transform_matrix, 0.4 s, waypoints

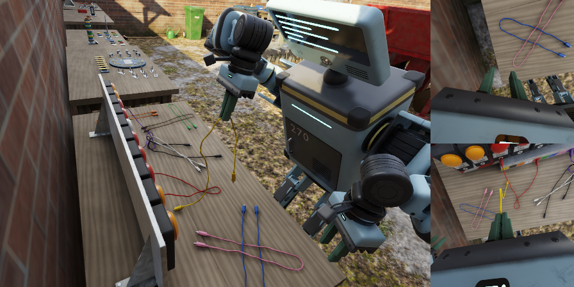R 475 -31 397, 21 -2 -98, -1 -100 2, 3. L 388 321 228, 8 -3 -100, -43 -90 -1, 32. Base. Camera 786 432 686, -44 -70 -57, -88 47 9
right matrix: 0.978 -0.015 0.208 0.475 -0.011 -1.000 -0.020 -0.031 0.208 0.017 -0.978 0.397; gripper: 0.003
left matrix: 0.900 -0.429 0.079 0.388 -0.429 -0.903 -0.029 0.321 0.084 -0.008 -0.996 0.228; gripper: 0.032
base: 0.000 0.000 0.000

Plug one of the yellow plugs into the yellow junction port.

right matrix: 0.999 -0.011 0.037 0.367 -0.010 -1.000 -0.020 -0.039 0.038 0.019 -0.999 0.297; gripper: 0.000
left matrix: 0.900 -0.429 0.079 0.388 -0.429 -0.903 -0.029 0.321 0.083 -0.008 -0.996 0.228
